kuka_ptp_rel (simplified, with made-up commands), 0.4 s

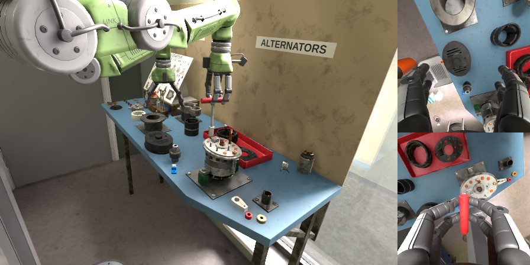R joints -19 2 82 19 134 129 -99, 537 -42 276, -1 0 -100, -32 -95 1, 10, tips 18 -12 145, 18 14 145, -18 14 146, -18 -12 146. L joints 4 -8 42 77 121 147 -83, 481 226 194, 0 0 -100, 94 -34 0, 126, tips 18 73 147, 18 -74 147, -18 -74 147, -18 74 147. Torso joints 843. Base. Camera 64 -592 500, 54 73 -43, 82 -58 4

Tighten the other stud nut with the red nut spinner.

R: PTP_REL {A1 0.07, A2 -0.18, A3 -0.69, A4 0.39, A5 0.49, A6 -0.79, A7 0.30}
R: GRIP(0.0)
